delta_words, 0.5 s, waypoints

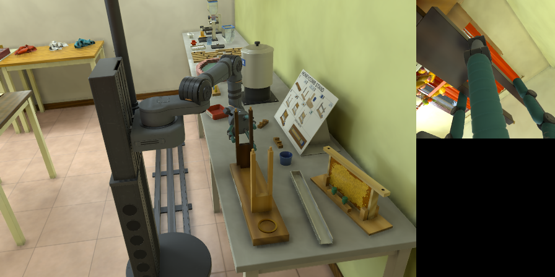R 113 697 1223, 10 -1 -99, 99 -1 10, 100. Base. Camera 865, -3 49 87, 100 7 0

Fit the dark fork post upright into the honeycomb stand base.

R right 3 down 23 away 1 tipaway 1 close 8 B500500500
